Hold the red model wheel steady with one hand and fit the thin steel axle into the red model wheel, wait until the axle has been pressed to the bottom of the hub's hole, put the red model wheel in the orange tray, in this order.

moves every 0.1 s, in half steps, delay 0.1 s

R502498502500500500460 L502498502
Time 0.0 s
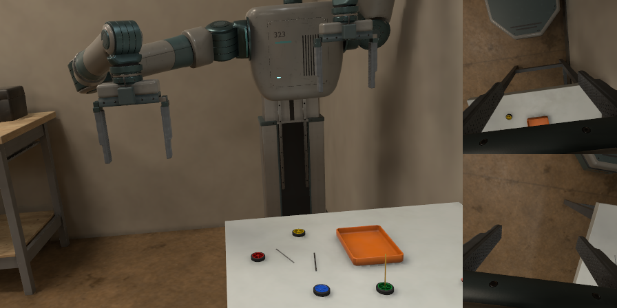C515 R443564491500600500600500503128e400517561 L574541548500600500600500503128e615405578

R516502496496514498460
R535508490491534495460
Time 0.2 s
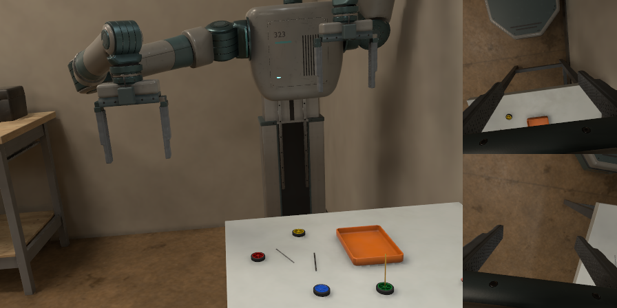C515 R443564491500600500600500503107e400517561 L574541548500600500600500503128e615405578

R564518479487562489460
R589526469482584484460
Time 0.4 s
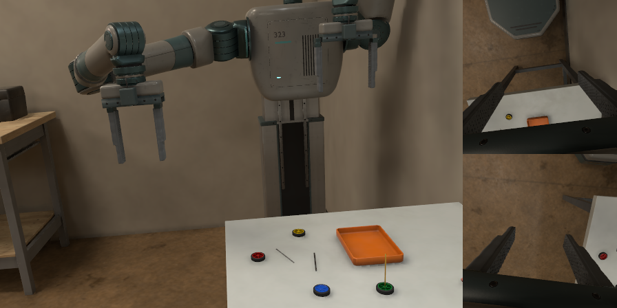C515 R446565490502600497600498491068e401518561 L574541548500600500600500503128e615405578

R610534459480600478473
R624540455481606474500
